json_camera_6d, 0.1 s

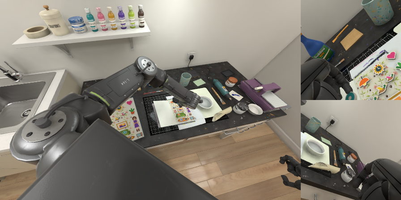R 492 260 379, 7 32 94, 24 -93 30, 22, tips 14 15 90, 14 63 92, 6 37 62, -8 34 55, -18 33 50. L 196 29 714, 0 58 81, 29 78 -56, 6, tips 14 -25 90, 15 -51 92, 6 -37 55, -9 -35 49, -18 -35 45. Base. Head 31 54. Camera 695, 0 -58 -81
{"right": {"position": [0.492, 0.260, 0.379], "rotation": [-0.968, -0.203, 0.145, 0.239, -0.925, 0.295], "gripper": 0.022, "thumb": [0.014, 0.015, 0.090], "index": [0.014, 0.063, 0.092], "middle": [0.006, 0.037, 0.062], "ring": [-0.008, 0.034, 0.055], "little": [-0.018, 0.033, 0.050]}, "left": {"position": [0.196, 0.029, 0.714], "rotation": [0.956, -0.241, 0.168, 0.294, 0.776, -0.557], "gripper": 0.006, "thumb": [0.014, -0.025, 0.090], "index": [0.015, -0.051, 0.092], "middle": [0.006, -0.037, 0.055], "ring": [-0.009, -0.035, 0.049], "little": [-0.018, -0.035, 0.045]}, "base": [0.000, 0.000, 0.000], "head": [0.549, 0.950]}

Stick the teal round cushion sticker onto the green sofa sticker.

{"right": {"position": [0.491, 0.259, 0.379], "rotation": [-0.968, -0.201, 0.148, 0.238, -0.925, 0.298], "gripper": 0.023, "thumb": [0.014, 0.015, 0.090], "index": [0.014, 0.063, 0.092], "middle": [0.006, 0.037, 0.062], "ring": [-0.008, 0.034, 0.055], "little": [-0.018, 0.033, 0.050]}, "left": {"position": [0.195, 0.029, 0.715], "rotation": [0.956, -0.242, 0.167, 0.294, 0.775, -0.559], "gripper": 0.002, "thumb": [0.014, -0.028, 0.089], "index": [0.015, -0.047, 0.090], "middle": [0.006, -0.037, 0.055], "ring": [-0.009, -0.036, 0.048], "little": [-0.018, -0.035, 0.045]}, "base": [-0.012, -0.014, -0.063], "head": [0.548, 0.949]}
